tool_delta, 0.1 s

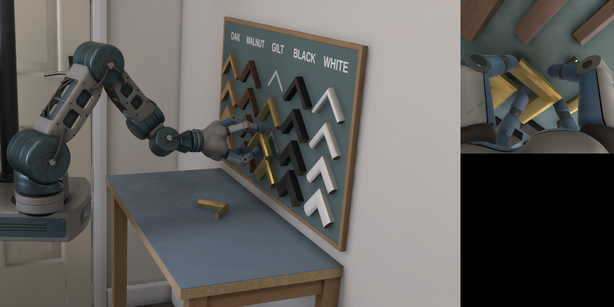R 87 442 1744, 92 3 40, 30 -72 -63, 84, tips 0 -51 157, 34 0 154, 0 53 158, -33 0 154. Base. Camera 641, 1 27 96, 100 -5 0

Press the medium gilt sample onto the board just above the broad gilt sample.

R500505505495501502486t500512498i500500500m500480497r500500500 B500500500
